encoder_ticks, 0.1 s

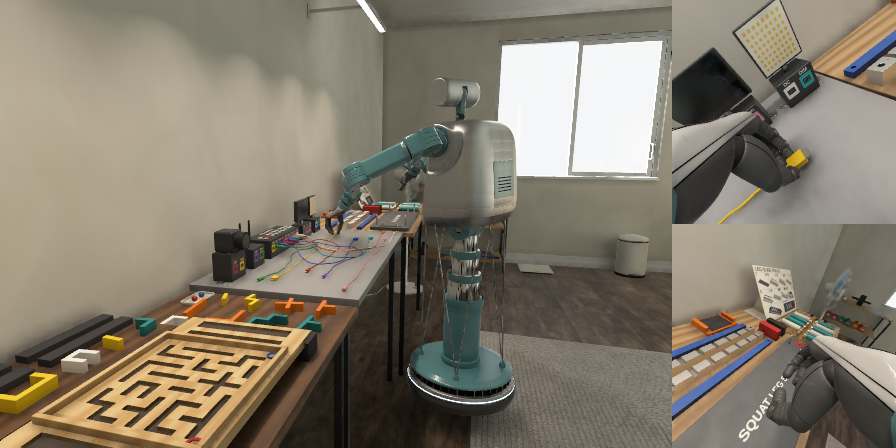R joints 32 24 -24 116 2 -98 82, 541 -235 188, 33 27 -90, 64 -77 0, 9, tips 18 30 106, 18 64 108, 6 43 74. L joints 64 39 -88 85 28 -62 97, 566 238 24, 4 -13 -99, -88 -47 3, 10, tips 15 -33 124, 21 -61 125, 5 -55 125. Torso joints 349. Base. Camera -925 1715 436, 70 -69 -18, -71 -71 0
2415,2317,1780,3363,2073,928,2983,9,18,30,106,18,64,108,6,43,74,2778,2493,1052,3018,2368,1347,3148,10,15,-33,124,21,-61,125,5,-55,125,349,0,0,2048

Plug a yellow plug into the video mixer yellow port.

2415,2317,1780,3363,2073,928,2983,9,18,30,106,18,64,108,6,43,74,2792,2505,1062,3045,2383,1327,3137,0,16,-50,119,20,-49,121,5,-50,123,349,0,0,2048
